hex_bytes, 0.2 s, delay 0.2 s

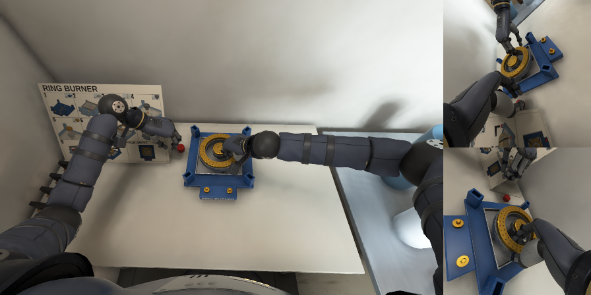R 40 592 372, 3 100 6, -68 -2 73, 24, tips 14 28 124, 24 65 125, 8 67 125, -10 43 57, -22 41 51. L -189 561 406, 0 100 6, -99 1 -14, 11, tips 15 -35 123, 23 -61 125, 6 -61 124, -10 -40 65, -21 -39 59. Base. Head 6 54. Camera 672, 0 81 58, 100 0 0

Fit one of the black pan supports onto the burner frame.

6E87777AC81B80491EAAD8008008008017E28008008008008008008007FE8018157CBAA57DE7D17F4597CC9800800800800800800800800800800800800800800800800800800800800
